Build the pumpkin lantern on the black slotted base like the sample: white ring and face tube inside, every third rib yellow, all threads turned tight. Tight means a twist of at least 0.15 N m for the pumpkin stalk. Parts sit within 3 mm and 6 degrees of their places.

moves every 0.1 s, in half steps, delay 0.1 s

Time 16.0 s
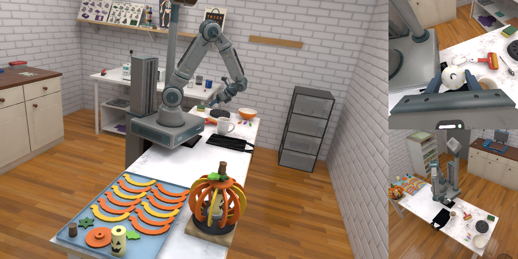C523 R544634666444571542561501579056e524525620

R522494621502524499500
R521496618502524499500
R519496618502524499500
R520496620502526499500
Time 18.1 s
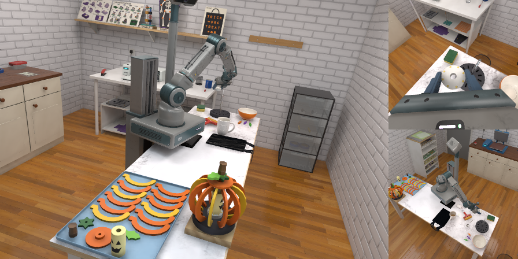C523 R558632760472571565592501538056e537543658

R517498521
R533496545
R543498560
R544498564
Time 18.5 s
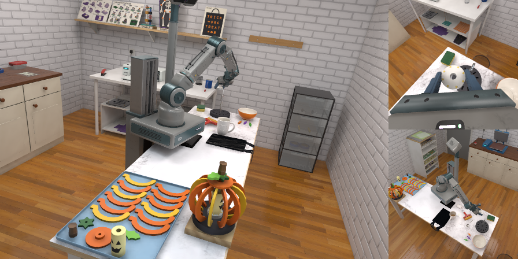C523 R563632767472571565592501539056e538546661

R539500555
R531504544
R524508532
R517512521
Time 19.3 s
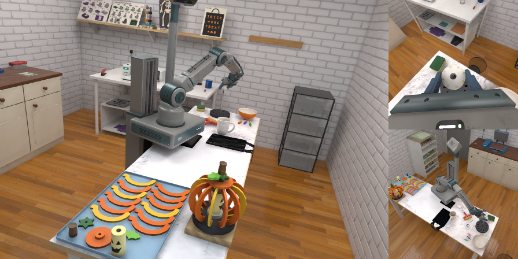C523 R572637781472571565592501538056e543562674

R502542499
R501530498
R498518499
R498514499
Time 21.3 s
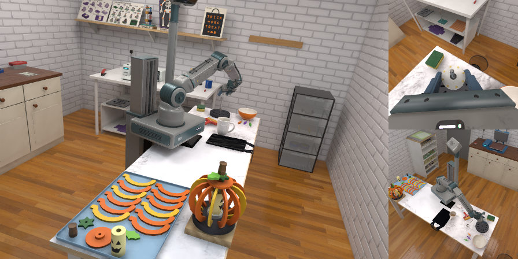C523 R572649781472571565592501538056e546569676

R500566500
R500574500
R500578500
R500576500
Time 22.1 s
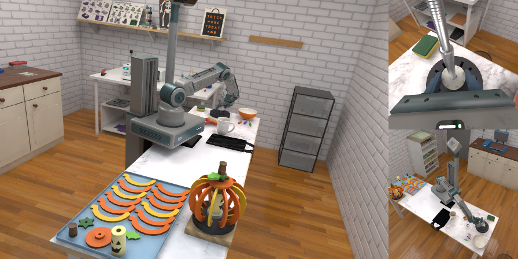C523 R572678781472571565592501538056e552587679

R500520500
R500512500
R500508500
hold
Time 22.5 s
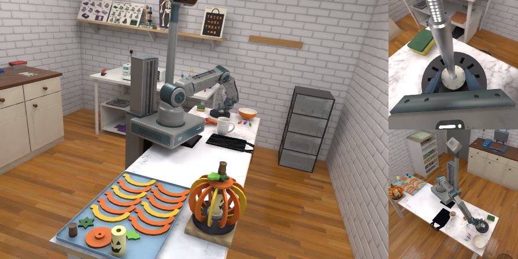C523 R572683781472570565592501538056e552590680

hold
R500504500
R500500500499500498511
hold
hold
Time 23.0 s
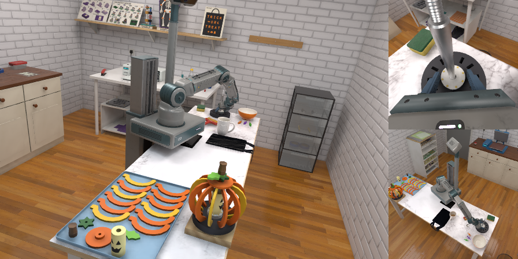C523 R573683781473571565592500538067e552590680

hold
R499498496
R505484481
R515468463
R521460448500502500500
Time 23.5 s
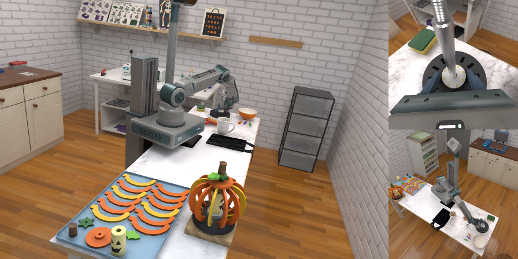C523 R573682779473571565592500538067e553588679

R520460437500502500493
R521462419499504502500
R523464403499508502500
R525468395499512502500
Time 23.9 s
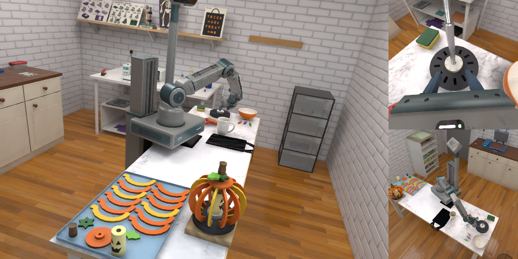C523 R577673766474571566593500536060e556576669

R526470393499514502500
R526474393498518501500
R524474394498522501500
R524474394498526501500
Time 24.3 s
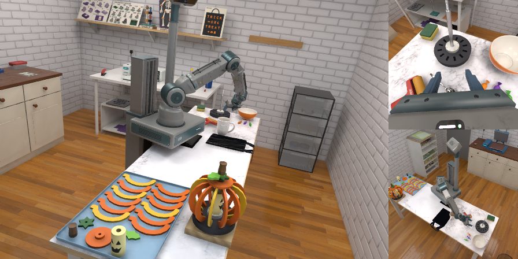C523 R583667743481571568597501526060e559563650

R526476393499530504500
R527476391499532504500
R527476391497532503500
R524478393498530501500
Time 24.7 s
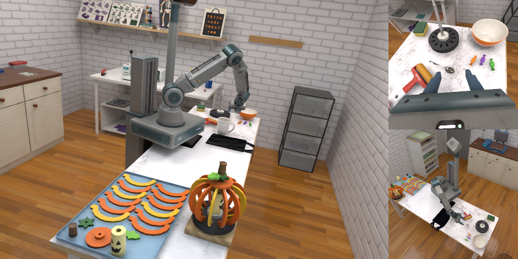C523 R589661719495572570600503504060e558552631

R522480392499530502500
R521480389499532504500
R521480389499532504500
R518480391499532502500
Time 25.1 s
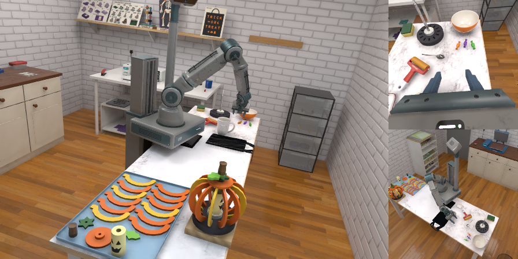C523 R594656696510573568598505480060e552544614

R519482387498532501500
R515482388497530503500
R513482387499530504500
R511484387499532504500
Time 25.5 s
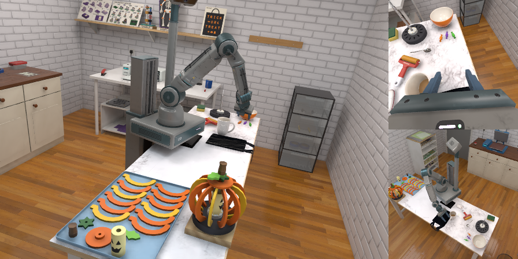C523 R598652672525574563590506457060e543537602

R511484387499532502500
R507484388499532502500
R503484387499532504500
R502486384497530503500
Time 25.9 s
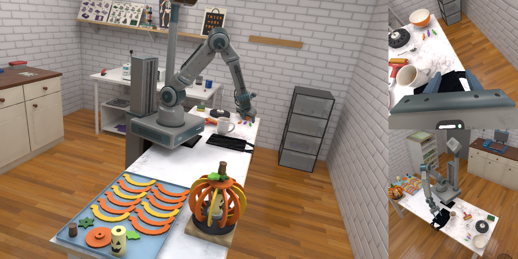C523 R600648647537575555577508437060e532532595

R497486385497530503500
R493486384499532502500
R489488385499532502500
R486488386499532504500
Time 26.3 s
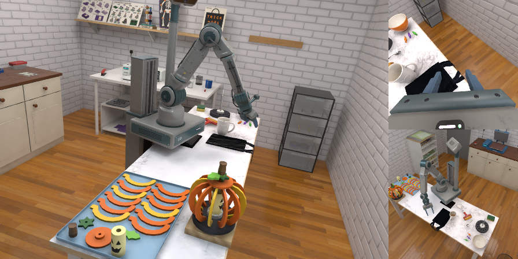C523 R600645622547576544560509421060e523527593

R482488387499532504500
R478490388499532504500
R474490387499532504500
R469490387499532502500
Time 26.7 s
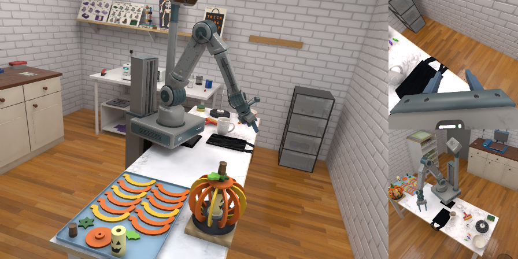C523 R596643597555578532539510408060e515525591

R463492390499532502500
R458494391499532504500
R456494392499532504500
R450494397499532504500
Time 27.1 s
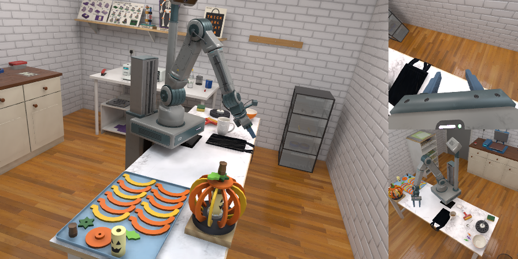C523 R589641573559579518516510402060e510523590

R444494397499532504500
R439496400499532504500
R436498403499530502500
R431498406499532502500
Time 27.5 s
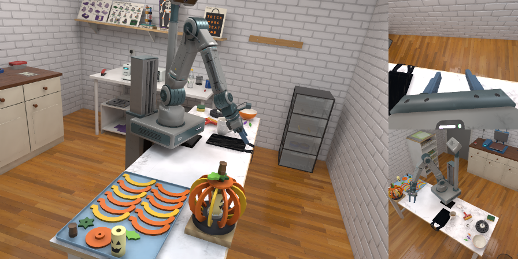C523 R577640551559580503492510401060e505523588

R426500408499532504500
R425500412499532504500
R423502414499532504500
R418502415499532504500
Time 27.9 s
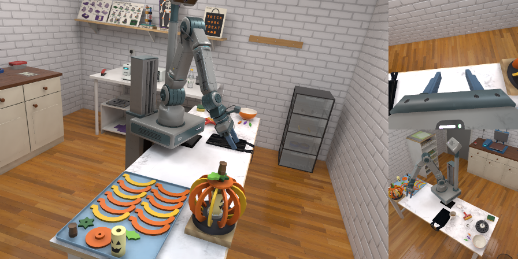C523 R562640531557581489469509406060e501523585

R418504416499532504500
R417504418499532504500
R415504420499532504500
R414504422501532502500
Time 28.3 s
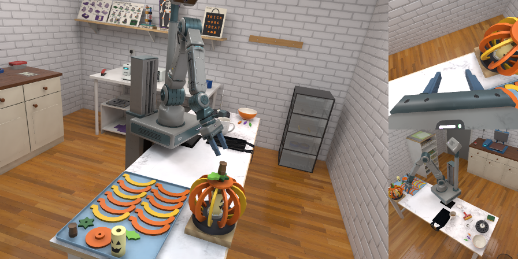C523 R544641512550583476447508416060e499524581

R415506420501532502500
R415508420499532504500
R414508422499532504500
R414508422499532502500
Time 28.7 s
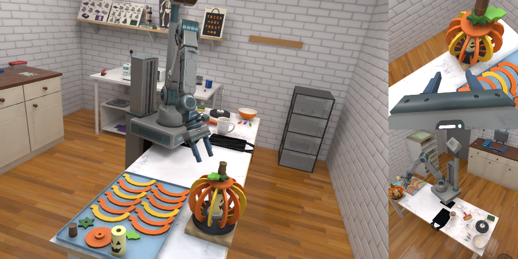C523 R526642495541584465428506431060e497527574

R416510420501532502500
R417512418501532504500
R419512419499532504500
R421514418499532504500
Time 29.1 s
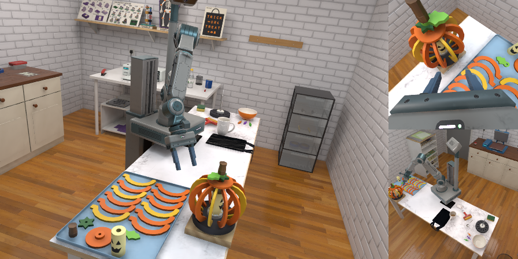C523 R507644477530585457414505450060e497532565

R422516416501532504500
R425518412501532504500
R429518412499530502500
R434520411499528502500
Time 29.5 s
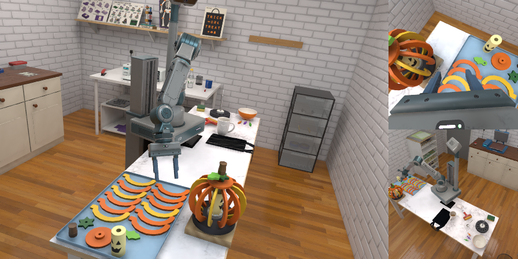C523 R491648459517586452404503472060e499542553

R434522409499528502500
R439524408499524502500
R441524408499520502500
R441526408499516502500
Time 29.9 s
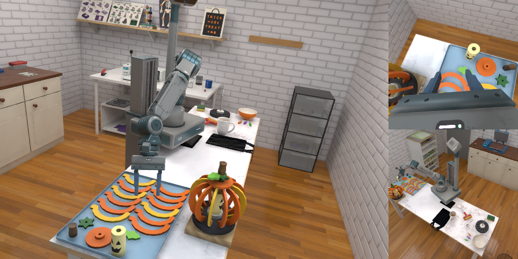C523 R476652439506586450400502492060e501557540

R444528410499512502500
R451530422499508502500
R463532440
R479532465
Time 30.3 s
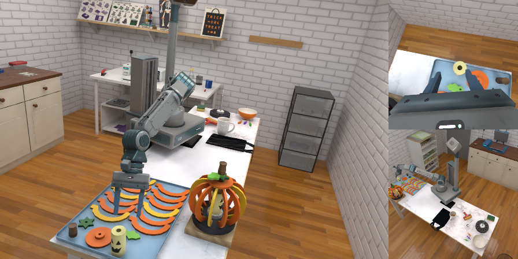C523 R464659420499587450400500502060e495579527

R492532485
R501520496
hold
hold
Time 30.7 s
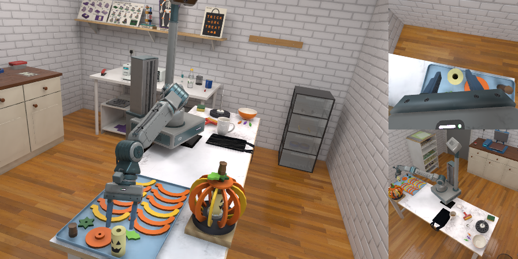C523 R461665415499586449400500502060e490588524

hold
hold
R496514501
R492530500
R494546500
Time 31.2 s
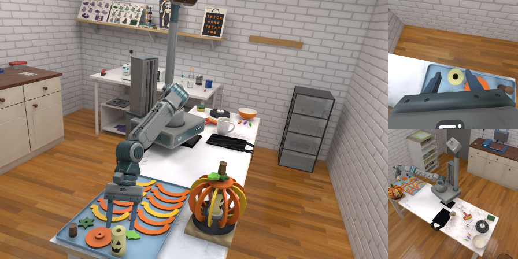C523 R461666415499586449400500502060e490588524

R498550499
R500544500
R501532498
R500518500
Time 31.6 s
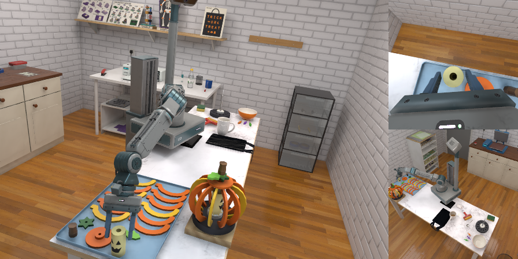C523 R461676415499586449400500502060e488594523

hold
hold
hold
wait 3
R500500500500500500460
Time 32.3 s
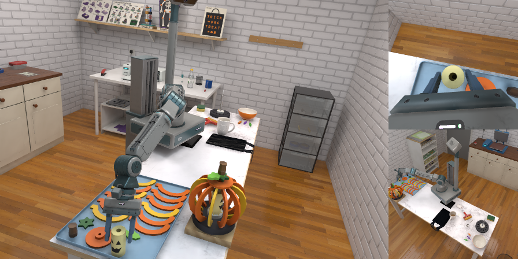C523 R460678415499586449400500502060e488596522

R500500500500500500460
R500500500500500500460
R500500500500500500490
R500500500500500500490
R500500500500500500490
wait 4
R499478502
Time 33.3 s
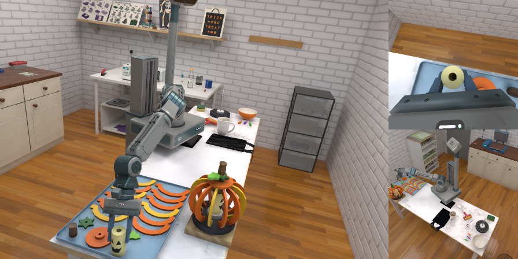C523 R460678415499586449400500502042e488596522

R503456505
R517440521500498500500
R532442542499494498500
R544448566497492497500
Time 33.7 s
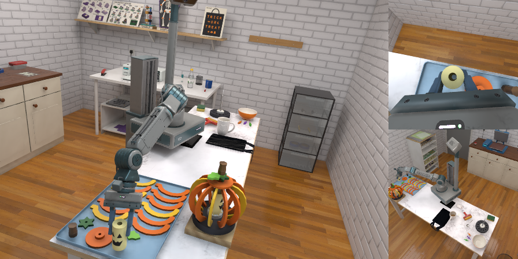C523 R462671417500586449400500501042e490588524

R551456583497492497500
R555466592497490497500
R556474597497490497500
R553480598497492497500
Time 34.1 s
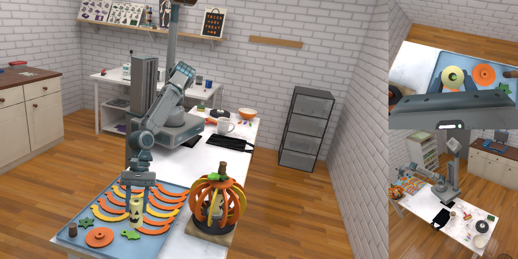C523 R472661434505584446400502495042e496564535

R553484598497492497500
R553488598500492500500
R554488596501492502500
R560492596503492505500
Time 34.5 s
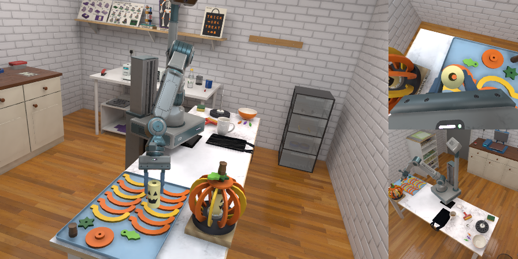C523 R484657455509583445401503488042e492545548

R563496595507492506500
R568502590509490507500
R575506588507490506500
R578506584507490506500
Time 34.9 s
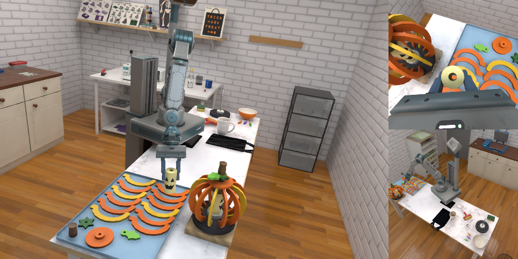C523 R498655476509585449402499481042e493535560

R581506581507490506500
R587504576505490505500
R590502573503492505500
R593500570503492505500
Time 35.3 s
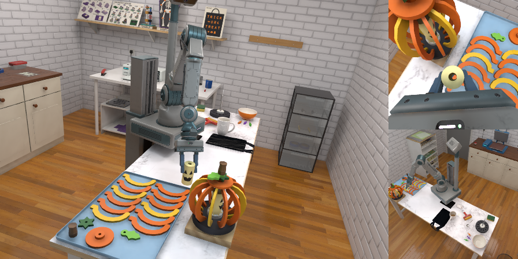C523 R515656493509588453404496474042e506531570

R591496567501492504500
R589494569499492504500
R591494574499492504500
R589494575498494506500
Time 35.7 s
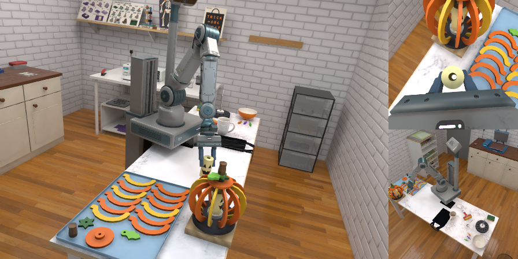C523 R534655509508588454405493468042e520529583

R582494577498494506500
R579494582500492506500
R576492586498492506500
R571492588498492506500
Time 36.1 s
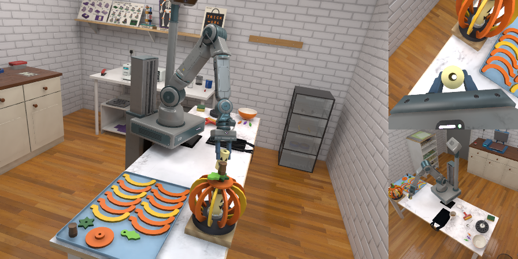C523 R552654526507588453408488464042e528529598

R567494594498492508500
R560492596496492507500e509498565
R556492597495492505500
R551490600495490505500
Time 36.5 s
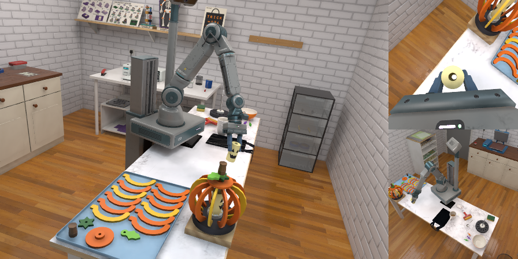C523 R566652545505587451411482459042e530528612

R546490602495490503500
R541488605498490501500
R536488608498488501500
R530488608498486499500
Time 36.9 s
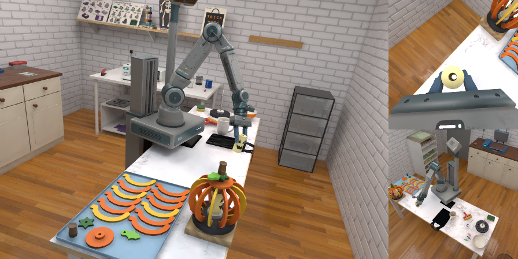C523 R576649567507585448414478453042e528527623

R525488609498486499500
R521486610499486498500
R519486611501484496500
R512486613503482497500e472494532
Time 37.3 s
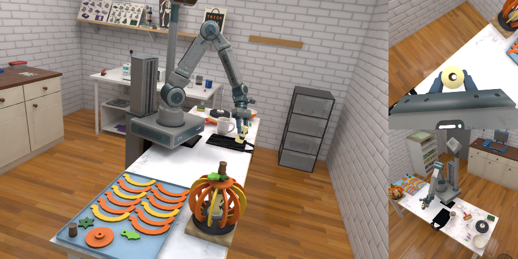C523 R582646591513584447419478445042e523525631

R507486614503482497500e473494530
R505486616503482497500e473496522
R501486613503482497500e474496518
R500486612505480497500
